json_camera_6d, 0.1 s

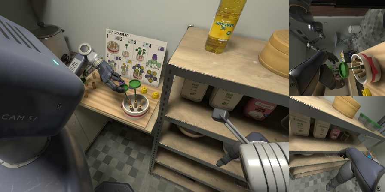R 260 162 430, -6 56 83, 86 -39 33, 96, tips 15 -12 123, 21 106 124, 4 106 125, -13 107 122, -28 104 102. L -115 -55 754, 78 41 46, -13 -62 78, 64, tips 15 -8 124, 24 -87 125, 7 -87 125, -10 -41 62, -22 -39 56. Base. Camera 699, 3 -69 -72
{"right": {"position": [0.260, 0.162, 0.430], "rotation": [-0.508, -0.731, 0.456, 0.860, -0.393, 0.326], "gripper": 0.096, "thumb": [0.015, -0.012, 0.123], "index": [0.021, 0.106, 0.124], "middle": [0.004, 0.106, 0.125], "ring": [-0.013, 0.107, 0.122], "little": [-0.028, 0.104, 0.102]}, "left": {"position": [-0.115, -0.055, 0.754], "rotation": [-0.606, 0.669, 0.431, -0.131, -0.618, 0.775], "gripper": 0.064, "thumb": [0.015, -0.008, 0.124], "index": [0.024, -0.087, 0.125], "middle": [0.007, -0.087, 0.125], "ring": [-0.010, -0.041, 0.062], "little": [-0.022, -0.039, 0.056]}, "base": [0.000, 0.000, 0.000]}

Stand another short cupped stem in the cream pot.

{"right": {"position": [0.260, 0.162, 0.430], "rotation": [-0.507, -0.732, 0.455, 0.860, -0.393, 0.327], "gripper": 0.096, "thumb": [0.015, -0.012, 0.123], "index": [0.021, 0.106, 0.124], "middle": [0.004, 0.106, 0.125], "ring": [-0.013, 0.107, 0.122], "little": [-0.028, 0.104, 0.102]}, "left": {"position": [-0.131, -0.070, 0.752], "rotation": [-0.617, 0.684, 0.388, -0.185, -0.606, 0.774], "gripper": 0.066, "thumb": [0.015, -0.007, 0.124], "index": [0.024, -0.087, 0.125], "middle": [0.006, -0.087, 0.125], "ring": [-0.010, -0.041, 0.064], "little": [-0.022, -0.039, 0.058]}, "base": [0.000, 0.000, 0.000]}
